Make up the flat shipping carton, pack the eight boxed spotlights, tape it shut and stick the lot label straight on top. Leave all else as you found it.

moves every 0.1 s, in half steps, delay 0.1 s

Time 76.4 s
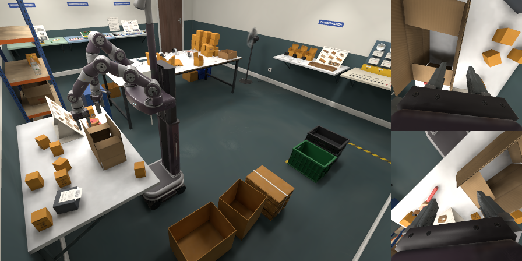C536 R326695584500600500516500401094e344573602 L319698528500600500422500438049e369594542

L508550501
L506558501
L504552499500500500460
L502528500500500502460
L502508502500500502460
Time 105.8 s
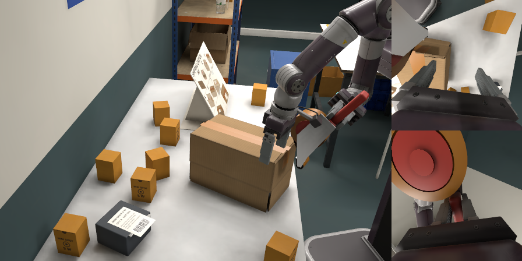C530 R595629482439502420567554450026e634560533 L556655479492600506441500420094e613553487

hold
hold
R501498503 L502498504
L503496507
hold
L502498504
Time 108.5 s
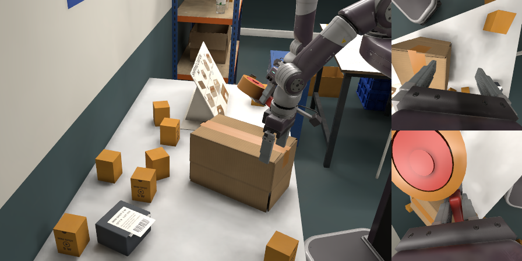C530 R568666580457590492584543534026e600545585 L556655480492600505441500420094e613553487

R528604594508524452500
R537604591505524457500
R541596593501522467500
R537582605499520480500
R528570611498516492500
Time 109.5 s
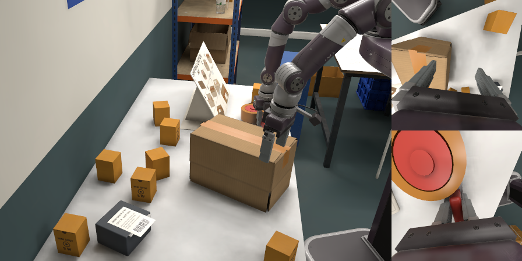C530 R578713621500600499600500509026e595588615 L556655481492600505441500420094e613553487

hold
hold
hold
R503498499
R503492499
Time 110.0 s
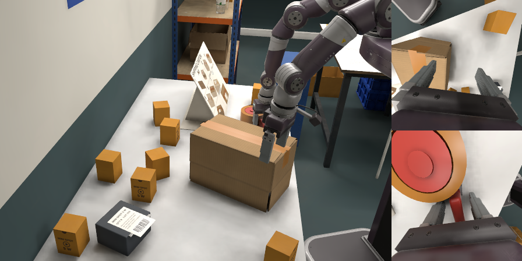C530 R578715621500600500600500509058e595591615 L556655480492600505441500420094e613553487

R503464499
R503434499
R500420500
R501422496500506500536 L507498497499498502500
R500442483499528497500 L517500492493480517500
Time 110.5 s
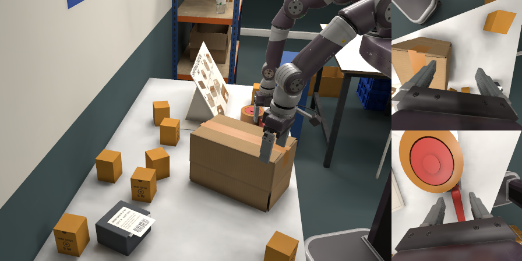C530 R578704621500600500600500509058e594579616 L556655480493600505441500420094e613553487

R500464471498548496500 L532500488487464533500
R498478472500540500500 L532498493490472532500
R496484481501522503500 L523498499496488524500
R492486483501512506500 L517500497499494519500
R491488484500510507500 L511498495498494518500
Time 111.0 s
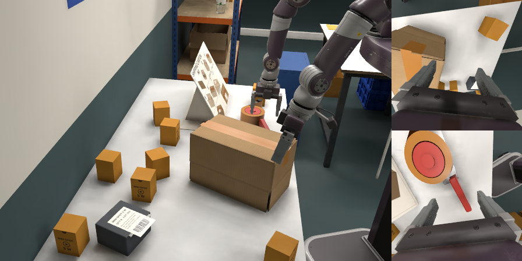C530 R577694616500600500598500481094e593570611 L561655479471596496459483410094e618544489

R492488483500510507500 L512498496498496518500
R495488482500512507500 L518500498498496518500
R493486486502508511500 L519500496499496519500
R485486490503502514500 L515500496500496517500
R482486490502500516500e512494489 L514500497500494514500
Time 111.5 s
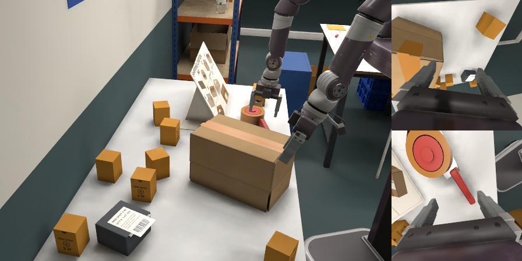C530 R574691612492600502595508471094e593566607 L565655478455589492467475409094e622542489

R481486489502498518500 L514502497499494516500
R483484489502498518500 L516500494499494516500
R484482492500498517500 L516498498499496516500
R482484490500498517500 L515500503502496516500
R486480474499506523500 L519504501504490522500
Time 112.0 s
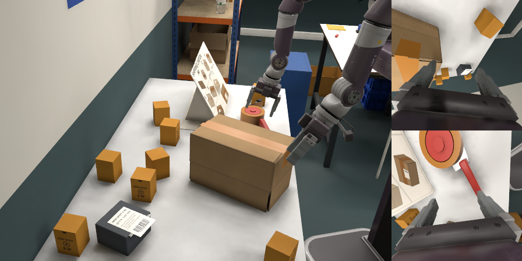C530 R569688609476597504593524473094e596564605 L568656477443581489476470408094e624544488

R491464438488522535500 L528508495511476537500
R498456418476534542500 L532508493519468547500
R503456425469538542500 L524506492524468550500
R503462442464538538500 L527506496527472552500
R496466456460538538500 L544502503528474555500
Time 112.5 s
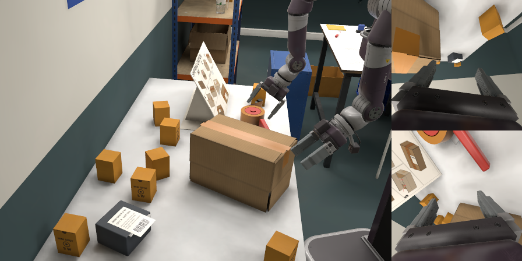C530 R566679595447585501573546449094e598561594 L574657477422560484505480402094e625554487

R489468463456538536500 L549498507524480546500
R480468465453534533500 L528498505513490523500
R475466459450528534500 L509500501
R476462450447522532500 L502500501499500502500
R485456441444518529500 Le555500511
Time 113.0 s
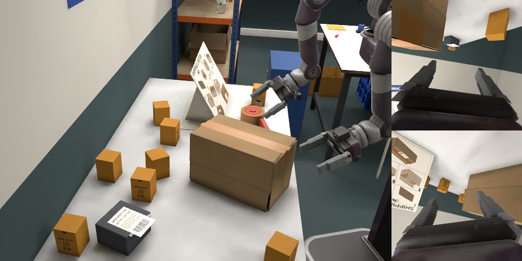C530 R561669582420559491533532411094e601567585 L582658477410538480522500402094e626568487

R500452432440512527500 Le552498509
R511458442451506522500 Le555494508
R510478468474502514500 Le555494508
R506494492492498504500 Le555494508
R502500501 Le555494508
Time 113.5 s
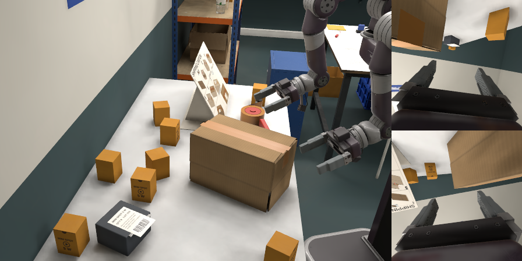C530 R561660569409538480521501402094e604571578 L582658477410537480522500402094e626568487

R501500503500500500500 Le555494508
Le555494508
Le555494508
Le555494508
Le555494508
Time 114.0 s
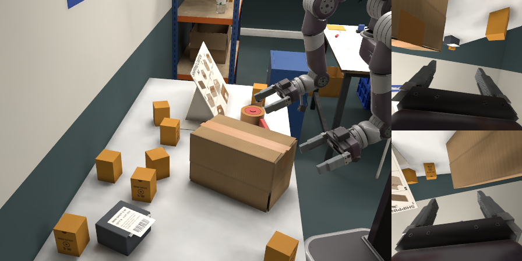C530 R561660569410538480522500402094e603571578 L582658477410537480522500402094e626568487

hold
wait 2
B502504495
B505511486
B509520476
B513529467
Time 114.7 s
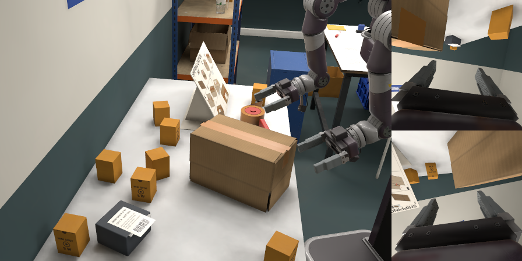C530 R561660571409537482519500402094e603571578 L579658478409537482519500402094e624568486

L501502491 B516536458
B520543449
R501498498 B523549441
B526553435
B528558430
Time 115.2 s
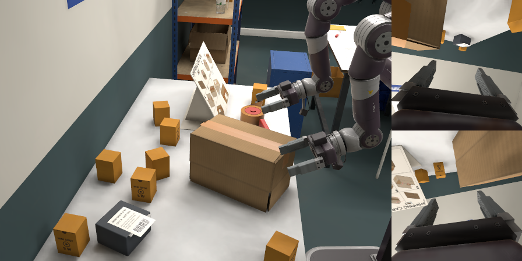C530 R560660570407537499501500400094e604571570 L561658475407537499501500400094e608569477

B530561427
B530561426
B530561426
B530560427
B529558430
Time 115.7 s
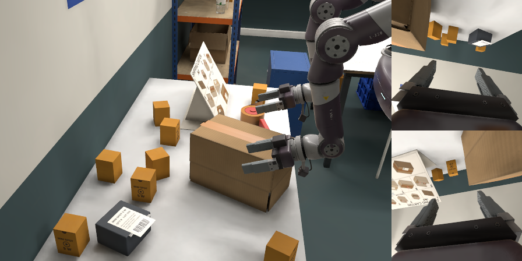C530 R559660570411538525473500404094e601571559 L534658479411537525473500404094e580569468

B527555433
B524550439
B521545446
B517538455
B514531464
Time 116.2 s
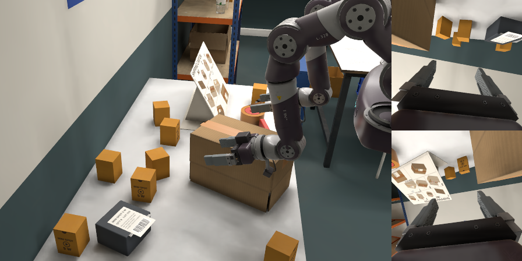C530 R558660570419538545452500412094e597571550 L513658488419538545452500412094e555569467

B510522474
B506513484
B502505494
hold
hold
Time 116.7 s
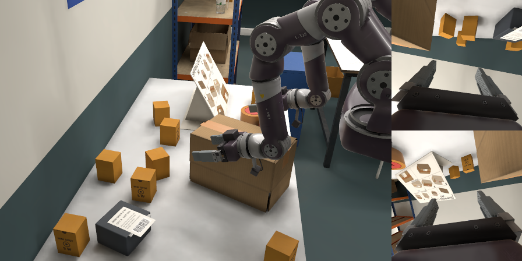C530 R558660571422538550446500416094e595571547 L507658492422537550446500416094e545568468

hold
hold
hold
hold
hold
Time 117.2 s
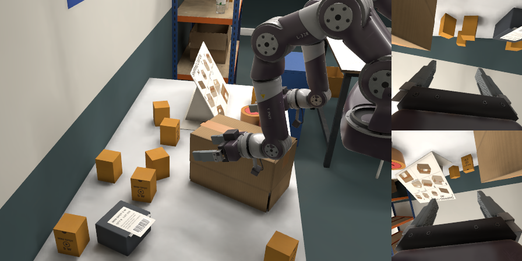C530 R558660571422538550446500416094e595571547 L507658492422537550446500416094e545569467

R501504498 L504504501
R497530493504500505500 L509532508504502505500
R493558486505498511500 L513564516508502510500
R491570482507498512500 L515580520508502510500
R494570481507498512500 L517580521508504510500
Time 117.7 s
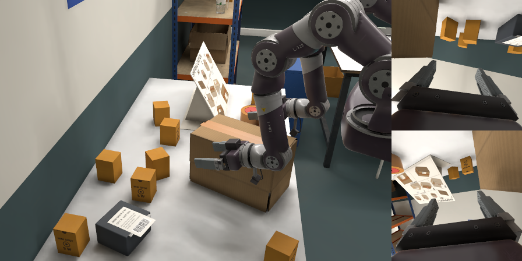C530 R557669569420532551446500416094e594580546 L509668494421532552445501416094e546579469

R496564478505498511500 L520572521508504510500
R494552477504496508500 L521556519506502509500
R491530474504496505500 L520532521502502504500
R488510475501496503500 L517510524500504500500
R490500483 L511500515
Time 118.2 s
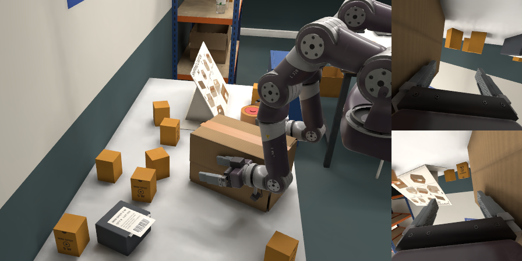C530 R554682564417524550448500414094e594601539 L513682501420523556443501418093e553601473

hold
hold
R497480493496500495500 L505482503498502496500
R499464494492500490500 L506464502495502489500
R497456493488498482500 L505454503489502480500
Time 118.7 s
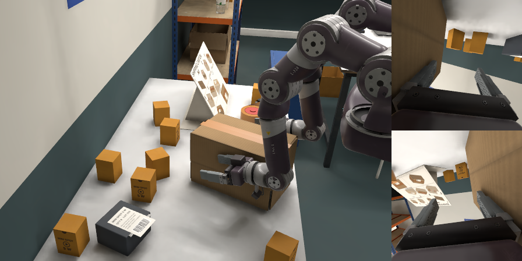C530 R554680563417527550448499414092e593599538 L514680501421526556442501418092e554599474

R500454493482498473500 L507454505482502473500
R501458491480498469500 L509460504480502469500
R501468491480498469500 L511468502481502468500
R501476491478498468500 L511476502482502466500
R502482489478498468500 L511482502481502468500
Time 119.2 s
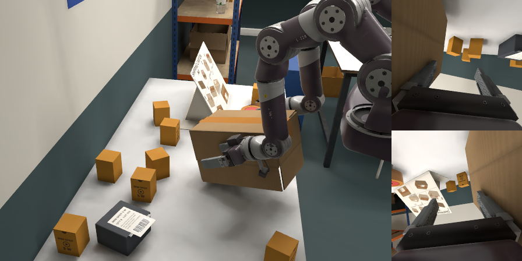C530 R555670563427554542449498414092e590573541 L515671500433555550442503419092e550573475

R506486487478498468500 L512484501481502468500
R508490488478498468500 L514488500481502468500
R508494488478498468500 L516494498479500466500
R509498487481500468500 L515498496478500468500
R509502487482502466500 L515500496478500468500
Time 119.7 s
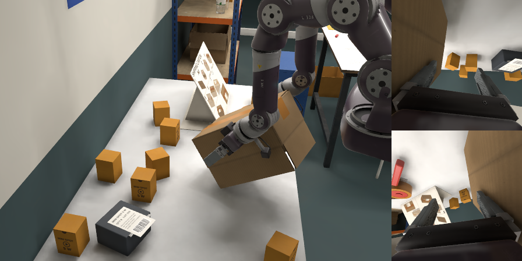C530 R557668561447580527449495414092e591555543 L517669499453580537443505418092e549555474

R511504488482502466500 L515504496478498468500
R511508488482500466500 L516508494477498470500
R513514487482500466500 L518512495477500470500
R512518489482502466500 L515514496477500470500
R512522489482502466500 L516520494474500470500
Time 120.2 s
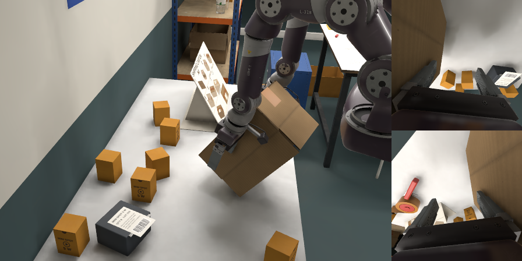C530 R561672559476596513446498416092e590549543 L521672496479596518445503416092e547549475

R513524487482500466500e470524511 L516524494474500470500e495514511
R513528487482500466500e468534512 L516528494477500470500
R513536487482500466500 L514536493477500470500e474554521
R512544489482500466500e485538504 L514544493477500470500e473564525
R510542490486500471500 L513542495479500474500
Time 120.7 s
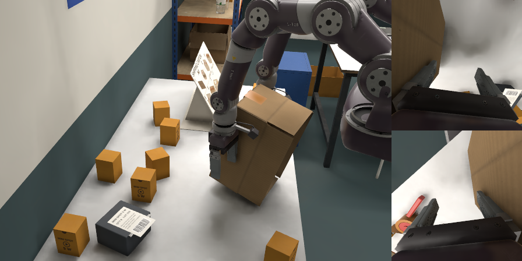C530 R564681557510599494446500416092e583561547 L524682494510599494446501416092e541561479

R508540488487500477500 L513540495482500480500
R506532492495500487500 L509532497490500490500
R504526498 L506526499
R510516510 L497518486
R517508521503498502500 L488510472499500504500
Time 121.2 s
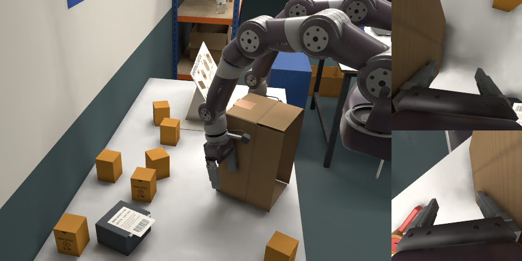C530 R566689557520597486445499416094e581571549 L525689493520597487446500416093e539571480

R510500521510498514500 L485502480507500514500
R499496509516500526500 L488496497516502526500
R495494504520500531500 L492494504520502531500
R493494503521500534500 L494494505522500532500
R492496504521500534500 L494496505522500532500
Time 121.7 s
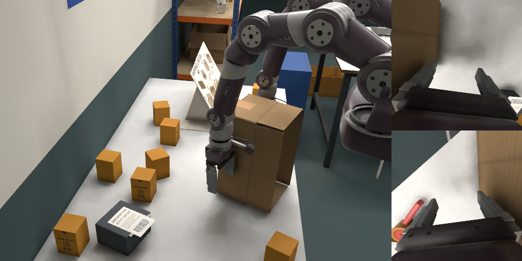C530 R566690560502600498446499416094e583567550 L521690491502600499445500416094e539567477

R489496505519500532500e512494489 L491496506522500532500
R491494503519500532500e515500489 L491494506522500532500
R491492503519500532500 L492494504522500532500
R492492504519500532500 L494492505520500531500
R493492503519500532500 L494492505520500531500
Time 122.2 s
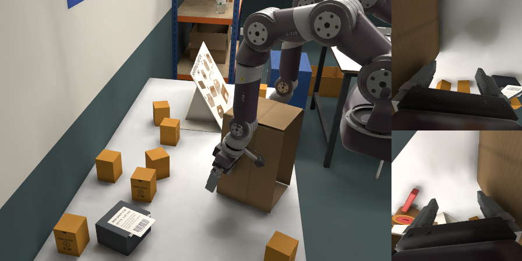C530 R563689562472594517446499416094e587565548 L519689493473594519445501416094e542565476

R492492504521500534500e501512498 L492492504522500532500e516526494
R493492503521500534500 L492492504521500534500
R493492503521500534500 L494492505521500534500
R493490503521500534500 L494492505521500534500
R493490503522500532500 L494492505522500532500
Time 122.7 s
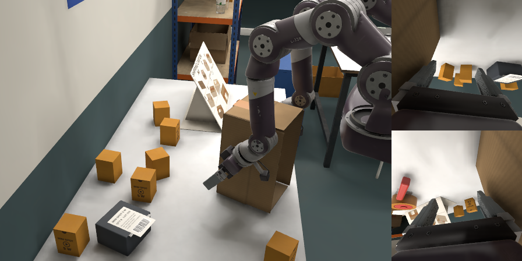C530 R561687563446577533447499415094e587573546 L517687494447577536445501417094e545572475

R495490504522500532500 L495490504522500532500
R496490502521500534500 L495490504521502534500
R496490502521500534500 L495490504521502534500
R497490501521498534500 L496488502522500532500
R497490501521498534500 L498488503522500532500
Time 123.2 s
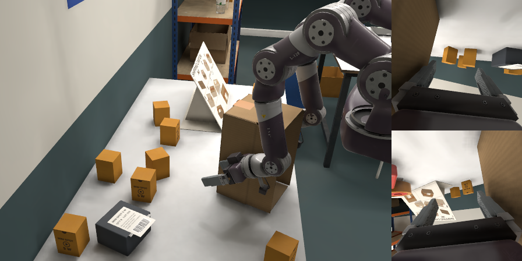C530 R559684564426550545447499415094e589586544 L515684496429550549444501417094e549586474

R496488499519500532500 L497490505522500532500
R495490497519500530500 L501490506519500530500
R492494487511498520500e515538474 L508494513514502519500
R487498479504498508500e505516472 L514498522506504509500
R490498483501498503500e496504481 L511498515
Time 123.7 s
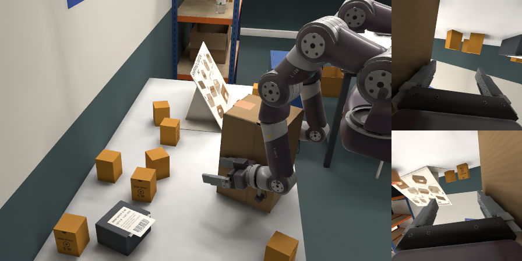C530 R556682562417524550448499414093e593601538 L516682499421524556443501418092e555601474

Re497502493 L505498506
hold
hold
R498486496498498496500 L504486505498500496500
R498474496495498489500 L504474505495500489500
R496476495489500480500 L504474505489500480500
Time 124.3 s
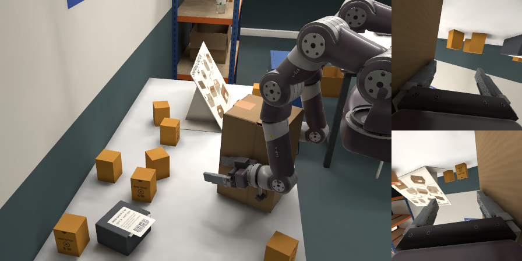C530 R556681562417525549449498414092e593599538 L516681499421525556442501418092e555599474

R497484493485500473500 L504482505483502472500
R500492493480498469500 L505492503481502468500
R500500493478498468500 L505500503482502466500
R499508494479498466500 L505506506482502466500
R499514494479496466500 L507512505482502466500
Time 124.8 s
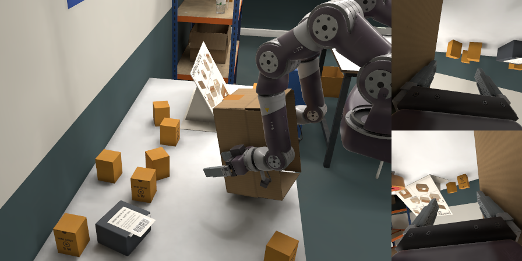C530 R557678561427554542448497414092e589577541 L517678499433554550442503419092e549578476

R501518491478496468500 L508514503481500468500
R502520489479498466500 L509518501479500466500
R505522489479498466500 L512520501480500465500
R507524490479500466500 L510522500479500466500
R508526491480500465500 L511524498476500467500
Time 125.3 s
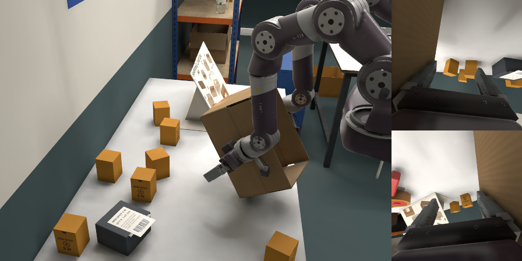C530 R557683561444578529449495414092e588569544 L518683498451578539443505418092e547570476

R510528490483500464500 L514526497476498467500
R511530488483500464500 L514528497477498470500
R512530489482500466500 L515530496477498470500
R513534487482500466500 L516532494475498469500
R513536487483500464500 L516532494477498470500
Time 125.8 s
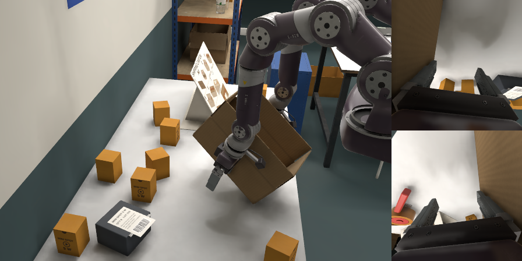C530 R560692559472595515446497416092e586569545 L520692497476595520445503417092e544569478

R513536487483500464500 L516534494477498470500
R516538487482498466500 L513538495475500469500
R515544489482498466500 L513542495477500470500
R512550489482498466500 L513546495477498470500
R512546489484500470500 L512544496479498474500
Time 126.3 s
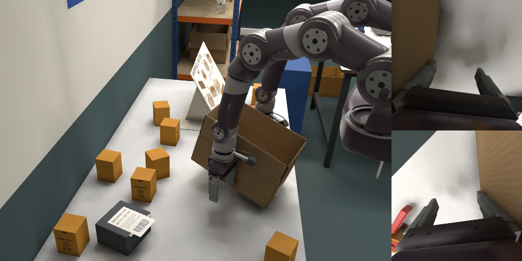C530 R563703557503600497446499416092e583580547 L524703494504600498445501417092e540581480

R512540489490500476500 L511538498482498480500
R508532491495498487500 L508532498490498490500
R505524496 L504524498
R510514510 L495514487
R517496521 L486498474
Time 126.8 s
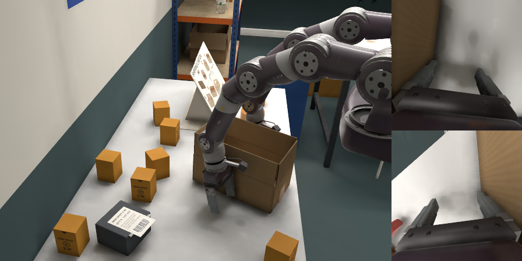C530 R566714556520597486445500416093e584597548 L525714493520597487445500416093e540597479

R515452520 L487452477499500502500
R507408512503500502500 L493408488501500503500
R502388504502500504500 L498388496502500504500
R503384502502500504500 L501384496502500504500
R504384505 L499384494501500503500
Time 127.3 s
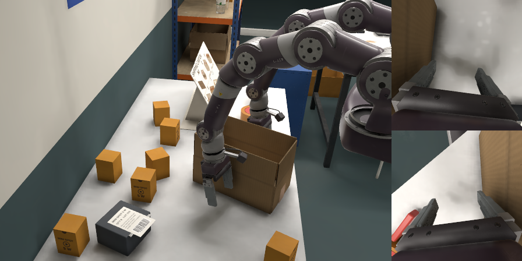C530 R568696560517598489446500416094e584574551 L522696489517598489446500416094e537574477

R504386505502500501500 L498386496502500501500
R502386504501500503500 L497386498502500501500
R502396504501500503500 L499394494501500503500
R502432501 L501432496
R504474498 L502474497
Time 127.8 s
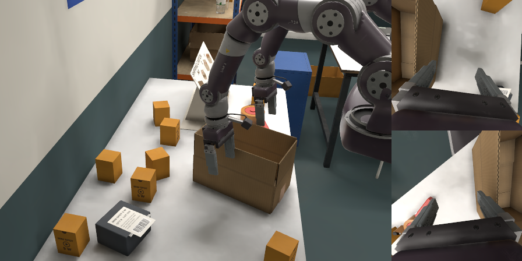C530 R568667562513599491446500416094e589549549 L521667488513599491446500416094e542549474

R503496499499500497500
hold
R501498498
hold
hold
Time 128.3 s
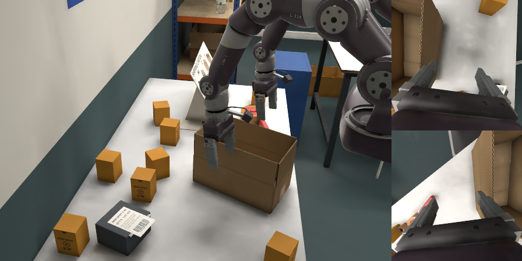C530 R568666562515598491446500416094e589549549 L521666488514599490446499416094e541549474

hold
R502498497 L501498498
hold
R501498498
hold
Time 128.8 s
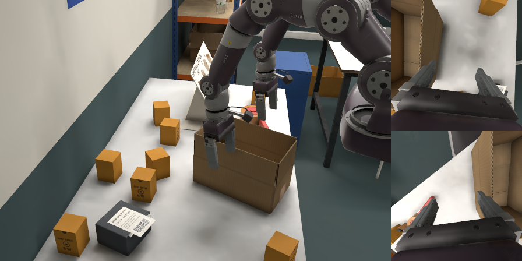C530 R568666561515598491446500416094e589549549 L521666488514599490446499416094e541549474

hold
R501460498500500500494 L465500466502492504494
R501420498 L427504433503482507500
R499404497 L411506418503478509500
R501410498 L409506416503478509500
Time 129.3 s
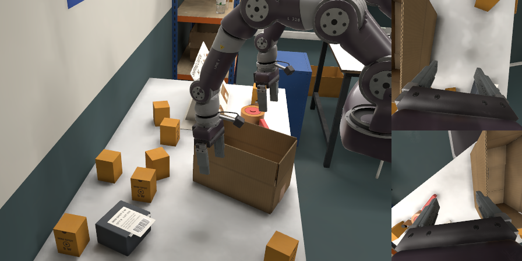C530 R568653561514599491446500416088e593538546 L509667477511599493455499411088e535551464

R503444499 L410506419502478511500
L412506423502478511500
R502498501 L412506423502478511500
L410506422503478509500
L412506420503478509500
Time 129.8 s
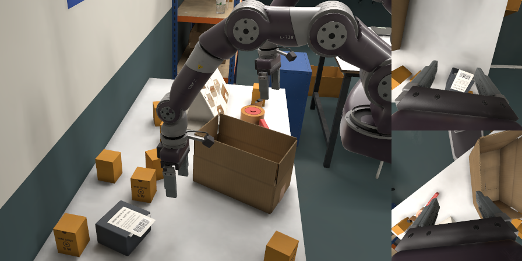C530 R568646561515598491446500416088e595534545 L484669456504600499475500403088e525558447

L418506425503480509500
L451502452503488507500
L485498483499496504500
R503498502 L500496500
hold
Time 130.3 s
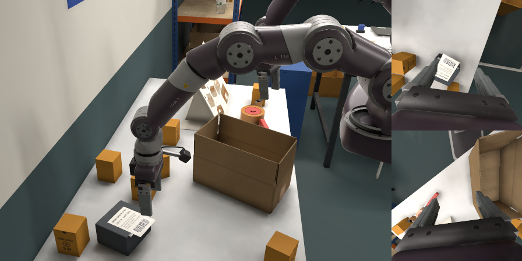C530 R568646561515598491446500416088e595534545 L472670445500600500484500401088e522564440

hold
hold
L500500500
R502500501
hold
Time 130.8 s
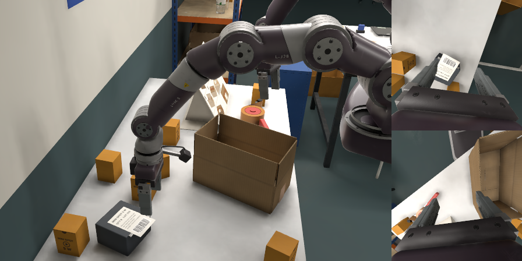C530 R568646561515598491446500416088e595534545 L472670445500600500484500401088e522565440

hold
hold
hold
B502502499
B509508498
B519517496
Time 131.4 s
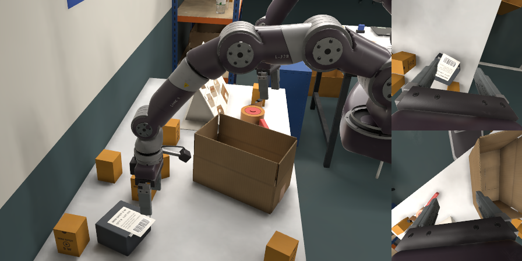C530 R568646561515598491446500416088e594534545 L472670445500600500484500401088e522565440

B529526493
B537533491
B543538491
B545540490
B545540490
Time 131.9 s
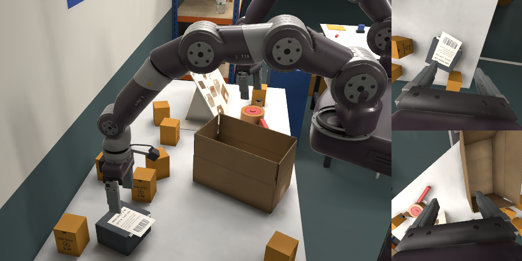C530 R548646560514598490444500417088e574534543 L449670446500600500481500402088e499565440

B543538490
B538534491
B532528493
B524521495
B513512497
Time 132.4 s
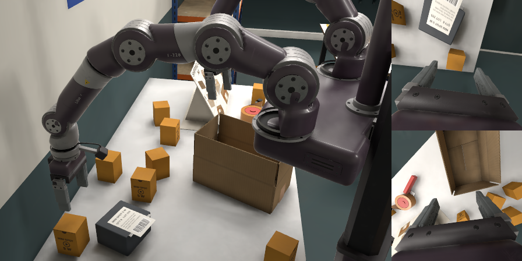C530 R522646558514598490441500419088e549534541 L419670449500600500478500402088e470564441

hold
hold
hold
hold
hold
